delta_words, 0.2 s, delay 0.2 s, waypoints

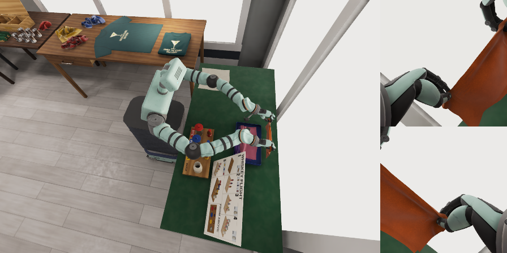R 410 975 377, 51 84 -16, 80 -54 -25, 0, tips 13 38 102, 18 48 105, 4 46 104. L 450 975 566, 51 85 -16, -81 53 25, 0, tips 13 -34 102, 18 -46 104, 4 -47 104. Base. Camera 1129, -5 87 49, 100 6 0

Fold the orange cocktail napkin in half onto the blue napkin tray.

R down 1 near 5 tipright 1t501509496i499491497m500497499 L down 1 near 5 tipaway 0t501491497i500507498m500502499 B500500500
